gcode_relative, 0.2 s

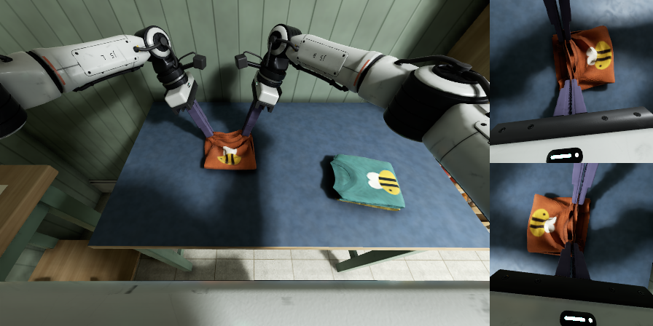R 576 -5 50, -13 33 -93, 99 4 -12, 5. L 571 114 50, -11 -34 -93, -99 -3 13, 3. Base. Head 0 54. Camera 143 0 479, 58 0 -81, 0 -100 0

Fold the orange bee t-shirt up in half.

T1 G91 G1 X2.5 Y-0.5 Z-6.1 A-0.4 B0.1 C-0.5 S6.7
T2 G91 G1 X2.7 Y0.5 Z-6.3 A0.2 B0.2 C-0.1 S0.4
